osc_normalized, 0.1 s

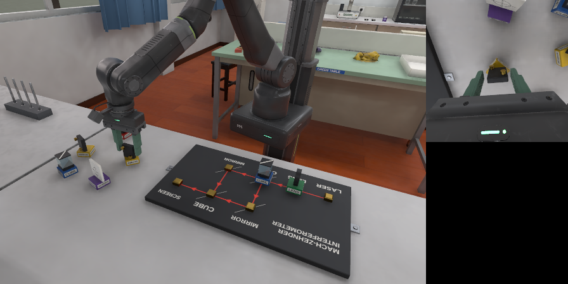R 634 -176 51, -1 0 -100, 27 -96 0, 54. Camera 1005 408 486, -68 -50 -53, -61 79 3

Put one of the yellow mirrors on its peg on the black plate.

[-0.002, -0.001, -0.009, 0.000, 0.000, 0.000, 0.02]
